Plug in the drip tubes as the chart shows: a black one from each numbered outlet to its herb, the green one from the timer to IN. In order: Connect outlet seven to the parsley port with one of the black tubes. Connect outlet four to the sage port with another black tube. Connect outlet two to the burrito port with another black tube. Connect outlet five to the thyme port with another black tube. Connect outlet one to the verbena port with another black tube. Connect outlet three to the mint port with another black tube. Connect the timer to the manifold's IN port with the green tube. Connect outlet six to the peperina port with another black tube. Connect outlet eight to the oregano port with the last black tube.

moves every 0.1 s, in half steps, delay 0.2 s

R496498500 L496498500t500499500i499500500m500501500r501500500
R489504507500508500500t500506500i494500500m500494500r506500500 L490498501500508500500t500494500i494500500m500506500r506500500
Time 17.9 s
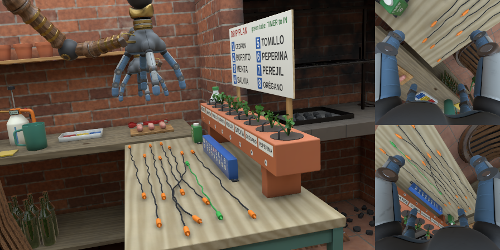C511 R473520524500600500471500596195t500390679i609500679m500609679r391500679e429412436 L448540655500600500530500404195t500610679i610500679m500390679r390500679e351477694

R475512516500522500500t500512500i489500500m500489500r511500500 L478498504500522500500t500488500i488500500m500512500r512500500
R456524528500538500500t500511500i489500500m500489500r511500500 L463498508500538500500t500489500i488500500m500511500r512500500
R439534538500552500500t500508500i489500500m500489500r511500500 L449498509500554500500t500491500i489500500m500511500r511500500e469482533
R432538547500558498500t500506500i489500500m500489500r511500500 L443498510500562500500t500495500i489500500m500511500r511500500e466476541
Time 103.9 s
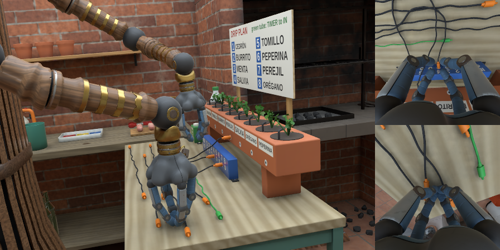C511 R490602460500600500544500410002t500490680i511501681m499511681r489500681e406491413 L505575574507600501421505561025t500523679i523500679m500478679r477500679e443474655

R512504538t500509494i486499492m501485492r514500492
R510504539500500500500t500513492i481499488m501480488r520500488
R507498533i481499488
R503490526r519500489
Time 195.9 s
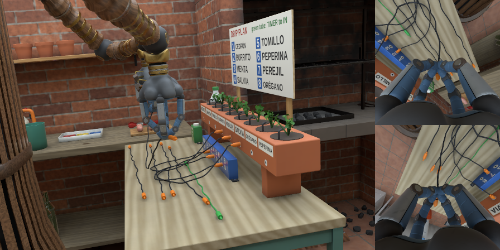C511 R484552509502600498599498510001t500490676i509500675m500510676r489497676e457449417 L465546609502600502405502469003t500512677i509501675m502489676r491502675e402477691

R493490581500456500500e562488571 L509478492502540500500
R493492581500456498500e556492574 L509480492502540500500
R492492579500458498500e550494573 L509480494500542498500
R492492579502458498500e544496573 L509480494500542498500
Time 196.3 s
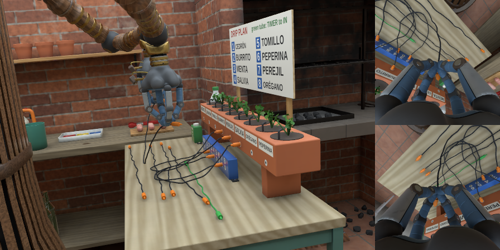C511 R484548528503600499590498543001t500490676i509500675m500510676r489497676e471447432 L468540607502600503400502500004t500513677i508501675m502489676r491502675e410469693

R492492579502456500500e542490573 L509480494500540498500
R494496577502456500500e538492576 L511484494500540500500
R502512569502462498500e529502571 L522498495500536500500
R512536559502470498500e520514565 L537518500500528498500
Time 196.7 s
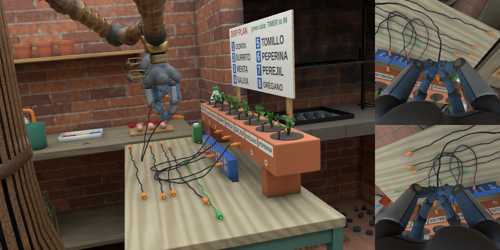C511 R483547545504600500571497570001t500490676i509500675m500510676r489497676e480445448 L471536606504600502405503532004t500513677i508501675m502489676r491502675e415462694

R527566541502480500500e510528555 L557546506500518498500
R537592529502488500500 L572570511500512500500
R542604524502490498500 L578580512500510500500
R541606522502490498500 L578580512500508498500e531518463
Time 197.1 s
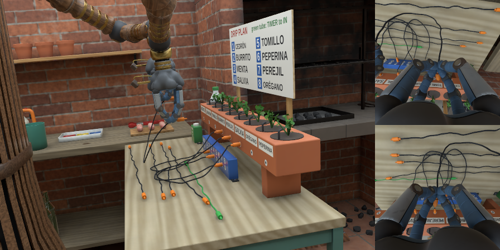C511 R487558558504600501555497583001t500490676i509500675m500510676r489497676e483451461 L481543607505600501413503549004t500513677i508501675m502489676r491502675e420462691

R541602520502492498500 L574580513499506496500e533518460
R541596518502494498500 L568578512501506496500
R537584513e487544546 L553572509
R532568506e490534539 L540562508
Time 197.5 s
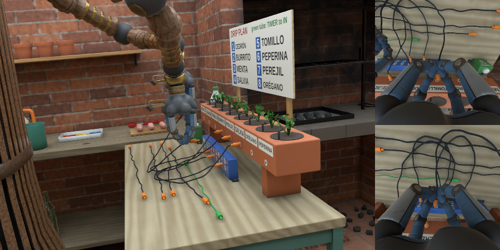C511 R497581563504600501549497587001t500490676i509500675m500510676r489497676e481463473 L499561610504600501417503555004t500513677i508501675m502489676r491502675e427466682

R523546501 L526544505
R514526499 L515524501500500498500
R506510499 L506508501
Lt500480487i476499482m498528480r525498481
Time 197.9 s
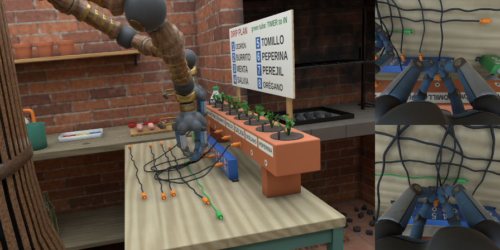C511 R503595565505600501548497587001t500490676i509500675m499510676r489497676e479468479 L507573612504600501417503556004t500513677i508501675m502489676r491502675e430470677

Lt500486491i483499488m498520487r518498488
Lt500490494i489499493m498514491r512498492
Lm498515491
hold
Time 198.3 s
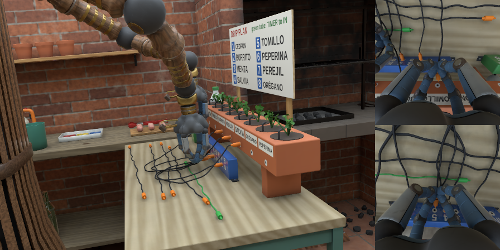C511 R504596565505600501549496587001t500490676i509500675m499510676r489497676e479468479 L508574612505600501417504556004t500513677i508501675m502489676r491502676e430470677

hold
R497498496
hold
hold
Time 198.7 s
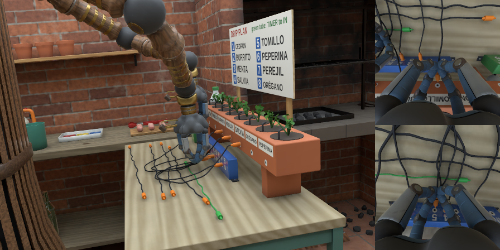C511 R504596565505600501549496587001t500490676i509500675m499510676r489497676e479468478 L508574612505600501417504556005t500513677i508501675m501488677r490502676e430470677

hold
hold
R502500500 L502498500
R506500501 L506498501500502500500
R513500503 L511498502500504500500
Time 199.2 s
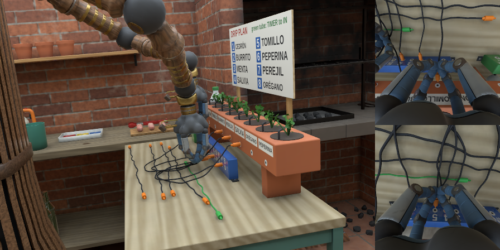C511 R504596565505600501549496587001t500490676i509500675m499510676r489497676e479468478 L508574612505600501417504556005t500513677i508501675m501488677r490502676e430470676

R517500503500502500500 L515498503502504498500
R516502501 L515500503502504498500
R513504501 L513500501
R511504502 L511502502
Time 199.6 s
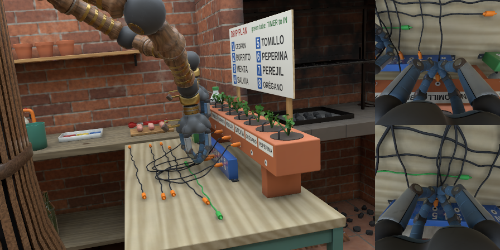C511 R507596565505600501549497587001t500490676i509500675m499510676r489497676e479469480 L511574612506600501419504558005t500513677i508501675m501488677r490502676e431469675

R507502503 L509502502
R506502501 L506502501
R506502501502502498500 L506500501502500498500
R508498498502502491500 L506498499500500492500
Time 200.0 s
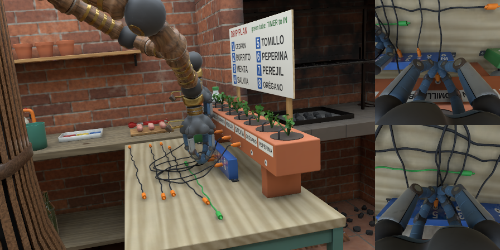C511 R510597566505600501549497587001t500490676i509500675m499510676r489497676e479469482 L514575613506600501419504559005t500513677i508501675m501488677r490502676e432470674

R510496498504502489500e502494498 L506496499501500487500
R510494500503502487500 L508496500501498487500t500487492i484499490m498519488r517498489
R514496499501502487500 L511496502501498487500t500484490i481499487m498523485r520498486
R514498499502502489500 L511500504502498491500t500481488i477499483m498526482r524497483
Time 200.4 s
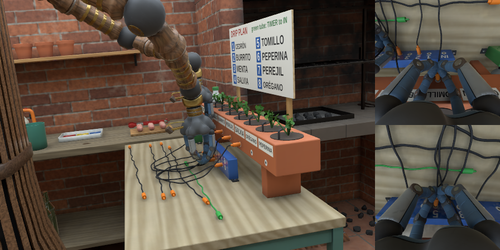C511 R511597566510599503550492586001t500490676i509500675m500510676r489497676e479469481 L515575613512599502419508559005t500513677i508501675m502488676r491503676e431470675

R514496499503502493500m500466473 L509500504503498493500t500478486i474498480m498529479r527497480e506496499
Lt500476483i471498476m498532475r530497476
Lt500475482i469498474m498534473r531497474
L507498503500500498500i469498475
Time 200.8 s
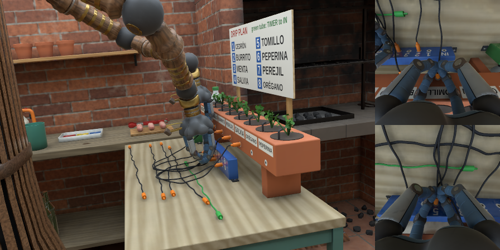C511 R512597566515599504551489585001t500489677i509500675m500510676r489497676e478469480 L516575613517599503419512558004t500513678i508502675m502489676r491503675e430470676

Lr531497475
hold
hold
R516498499501500494500 L511498502502500498500
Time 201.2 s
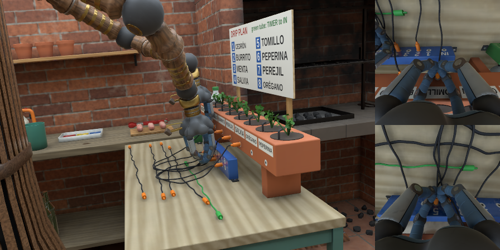C511 R512597566515599504551489585001t500489677i509500675m500509676r489496676e478469480 L516575613517598503419512558004t500513677i508502675m503490676r492503675e430470676

R518498498500502492500 L513498503501500494500
R522498497502502489500 L517498505502500491500
R522498499504502489500 L522498508502498489500
R526498499502502489500 L519500504502498489500t500474482
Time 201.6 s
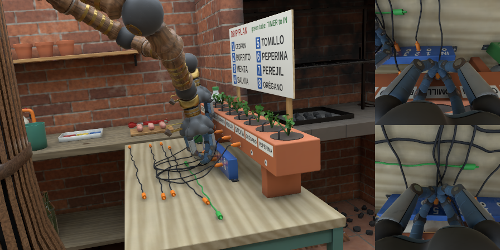C511 R513597566518598504551487585001t500489677i509499675m500509676r489496676e478470480 L517575614519598503420514558004t500513677i508502675m503490676r492503675e430470676

R528498498500502492500 L522498506
R529498500501500494500 L522498506501500494500
L520498506
R526498499
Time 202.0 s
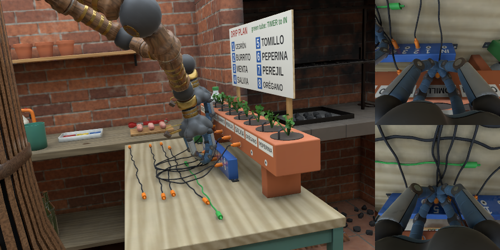C511 R514597567523597505551484584000t500488677i509498675m501508676r490495676e478471479 L518575614523597504420517558003t500514678i508503675m503491675r493504675e429471676

hold
R524498497t500523484i471502478m499471477r530505477 L518498506t500475483i472497478m497530477r527496478
R513498495t500519488i477502484m499476483r524505483 L507498505t500480487i478497484m497524483r522496484
R501498494t500517490i480502486m499479485r522504485 L498498502t500482488i480497486m496521485r519496486
R499498494t500511493i487502491m500487490r515504490 L496498501t500488492i488497491m497514490r512496491
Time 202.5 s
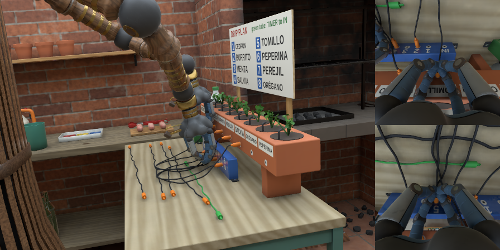C511 R514597567523597505551483584000t500488677i509498675m501508676r490495676e477471479 L518575614524597504420517558003t500514678i508503675m503491675r493504674e428471676

R501498494t500498498i502502499m500502498r500504498 Lt500499497i503497499m497499498r497496499
Rt500490501i512501503m500512502r489504502 L500498502t500508501i513497504m497489503r487496504
Rt500489502i514501504m499513503r488504503 L500496502t500509502i515497505m497487504r485496505
Ri513501504m499514504r488504504 Li515497505m496487504r485497505
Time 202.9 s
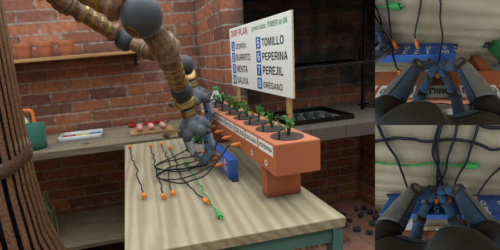C511 R513597566524597506551483584005t500486676i511499675m501511675r488496676e477471477 L517575614525597504420518558007t500515677i510503674m503488675r490503674e427472678

R498498498t500497501m499507502r491503503 L498496498t500502501i508499502m497490503
R493490497m500502501r493503502e505492503 L493488497i501500500m497493501r497499501
R489478496i502500501m500499500e507484496 L487476497500500502500m499500500
R485460495499500504500i500500501m500498500r498500501e510478490 L470466494499500506500m501503500r501500500
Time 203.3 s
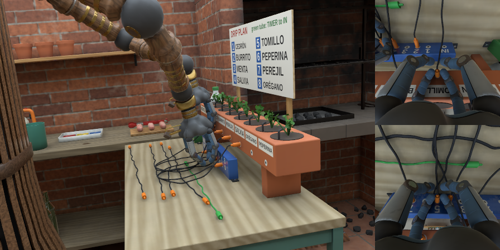C511 R514597566524597506551482584028t500477679i524500679m500525679r476501679e478470477 L517575614525597505420518558029t500523679i525500679m499474680r475500679e427471678

R479444496498500509500i498500500r503499500e514472487 L453462491498500511500m501504499r502501499
R478426494497500517500r504498499e520456490 L434466487497500517500m501503499e497484517
R476420491495504524500i498500499r504499499e523452491 L421476484497496523500e498488511
R481436479494514522500e513466485 L432488490496484521500r501500500
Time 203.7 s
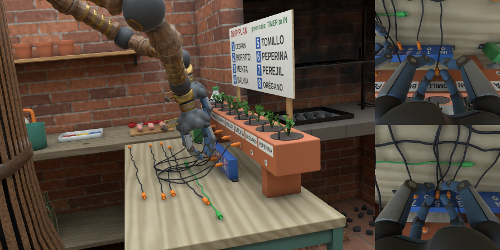C511 R510587565520598505552485584027t500477679i524500680m500523679r474501680e481463473 L510567613520598504419514557027t500523679i523500679m500476679r476500679e425468682

R485462466497524517500e501486477 L451498498495472515500
R491482457500534510500 L466506503496462509500
R493494448499540504500 L473510510499456506500
R492500444499542504500 L478512511501456504500
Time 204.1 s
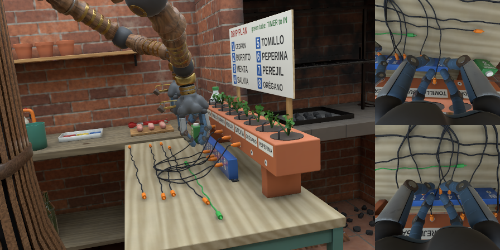C511 R506575560507600501564495577026t500477679i523500679m500523679r477500679e481458466 L496565611507600502410506544026t500523679i523500679m500477679r477500679e421471684

R492500444501542504500 L480510512500456502500
R495500446500542502500e481512459 L480512512498454502500e478528494
R497500446500542502500e482508461 L482510512498454500500e479526496
R495500448500542502500 L482510514498456500500
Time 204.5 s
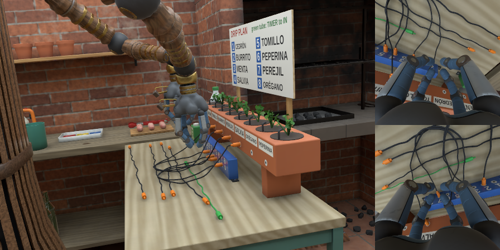C511 R505576548504600499585496552026t500477679i523500679m500523679r477500679e476462455 L492568614504600503401503511026t500523679i523500679m500477679r477500679e415477683

R495500446500542502500 L481510514498456502500
R497500446500540502500 L481512514498454502500
R496500444500540502500 L482510514500454500500
R496500444500542502500e472510463 L483510516500456500500e474524491
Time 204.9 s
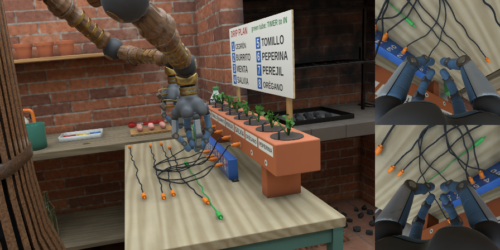C511 R504576536503600499597498522026t500477679i523500679m500523679r477500679e470465444 L488571617501600502403502476026t500523679i523500679m500477679r477500679e407484683

R497500446500542502500e472508463 L483512516498456500500e474522493
R499500445500542502500e468512464 L483512518498454500500
R499500445500540502500e465514462 L482510520498454500500
R497504446502538500500e466512464 L481512518498456500500
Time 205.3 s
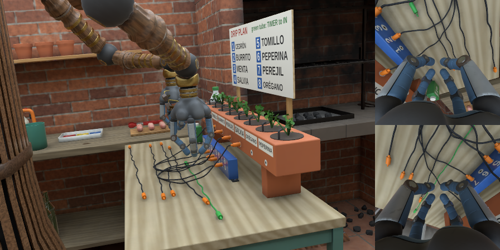C511 R504576523501600499600499490026t500477679i523500679m500523679r477500679e462467434 L485574621500600501417501444026t500523679i523500679m500477679r477500679e400490681

R497514446502534500500 L481518518500460500500
R498536451500522500500 L478536521500472500500
R496558460500512500500 L474556522500484500500
R495568466e483528506 L474572524500492500500
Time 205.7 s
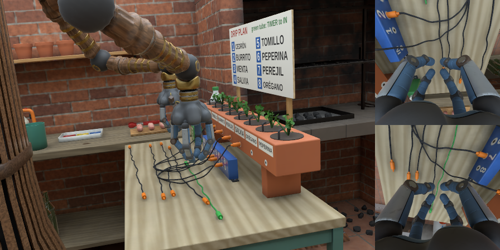C511 R504578511500600500593500463026t500477679i523500679m500523679r477500679e454471427 L481578625500600500439500421026t500523679i523500679m500477679r477500679e391496679

R496568472e490524510 L476574521
R499550484 L483558516
R496530493 L489536506
R495514497 L494516501
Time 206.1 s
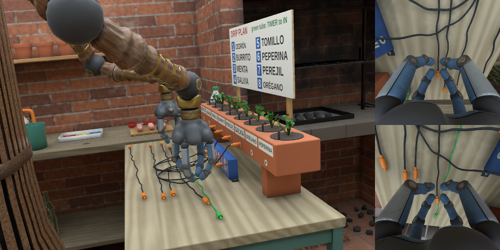C511 R504593504500600500592500460026t500477679i523500679m500523679r477500679e450476428 L476593630499600500444500417026t500523679i523500679m500477679r477500679e385500677

hold
hold
L498498500
hold
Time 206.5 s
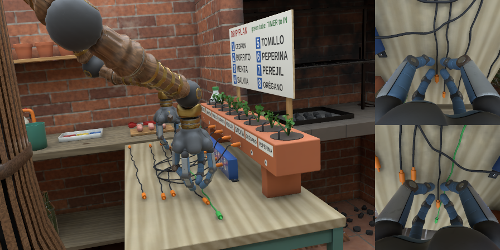C511 R503596504500600500592500461026t500477679i523500679m500523679r477500679e450477428 L475596630500600500444500417026t500523679i523500679m500477679r477500679e385501676

hold
R498498502
L498498502
hold
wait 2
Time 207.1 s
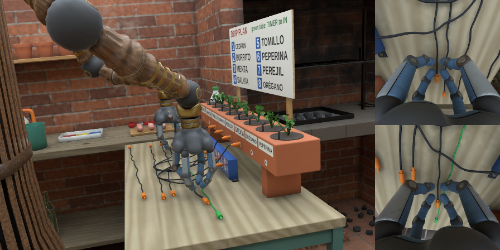C511 R503596504500600500592500461026t500477679i523500679m500523679r477500679e450477428 L475596630500600500444500417026t500523679i523500679m500477679r477500679e385501676

R498504502t500502500i498500500m500498500r502500500 L497500505
R497512505498500500500t500503498i495500497m500494497r506500497 L496502509
R497518505t500502500i498500500m500497500r503500500 L495504517e500492508
R496522503t500501500i498500499m500498499r502500499 L495506524500498498500e498492511
R498520498t500504498i494500497m500494497r506500497 L493508526
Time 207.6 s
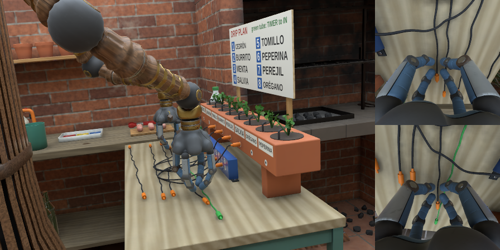C511 R503599505500600499592500461020t500479678i520500677m500519678r481500678e450479430 L475597632500600500444500417026t500523679i523500679m500477679r477500679e384500677

R501516494t500500501i501500501m500502501r499500501 L493508524
R505506485t500499501i502500502 L495508517
R506502480m500504502r496500502 L496512509
R509500476 L496512503502500500500
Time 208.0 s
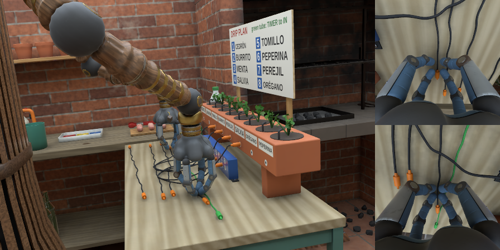C511 R504603504500600500592500461019t500480678i519500678m500519678r481500678e450480431 L474599638501600500444500417026t500523679i523500679m500477679r477500679e382500679

R509500476t500497500i503500500m500503500r497500500 L498512500
R508500478e504492497 L500512500
R506502480t500497500i503500500e506492499 L500510500
R503504487 L498506500
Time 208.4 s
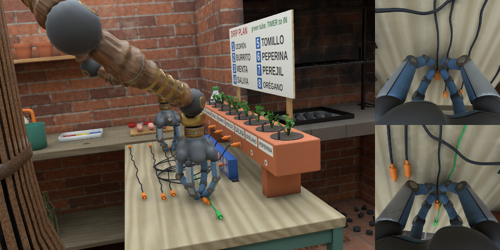C511 R506602499500600500592500461024t500478679i522500679m500521678r478500679e449479429 L474602638501600500444501417026t500523679i523500679m500477679r477500679e382500677

R500504492t500499501 L498508500t500501500
hold
Ri500501501r498500501
hold
